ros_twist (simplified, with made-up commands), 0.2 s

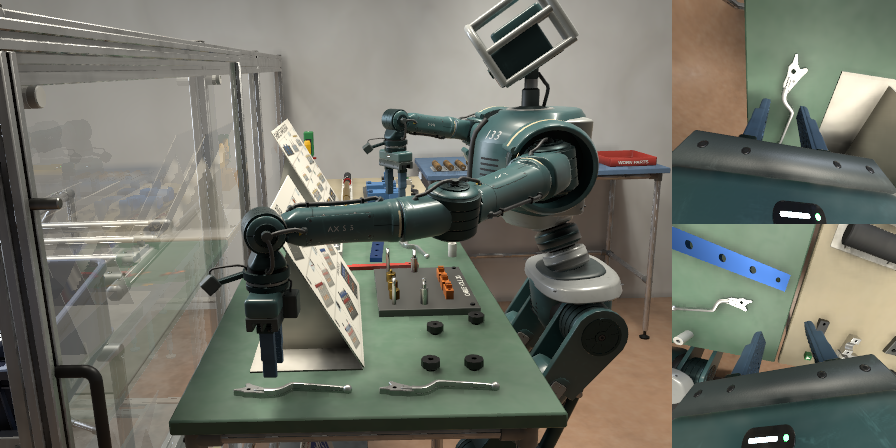R 300 -400 135, 1 0 -100, 47 -88 1, 56. L 556 538 59, -1 0 -100, -8 -100 0, 38. Base. Camera 427 1428 493, 3 -97 -24, -100 -2 -4

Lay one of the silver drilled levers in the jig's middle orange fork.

right_twist: {linear: {x: 0.000, y: 0.000, z: 0.000}, angular: {x: 0.00, y: 0.00, z: 0.00}}
right_gripper: {position: 0.056}
left_twist: {linear: {x: 0.003, y: 0.000, z: -0.012}, angular: {x: 0.00, y: 0.00, z: 0.00}}
left_gripper: {position: 0.038}
cmd_vel: {linear: {x: 0.000, y: 0.000}, angular: {z: 0.00}}
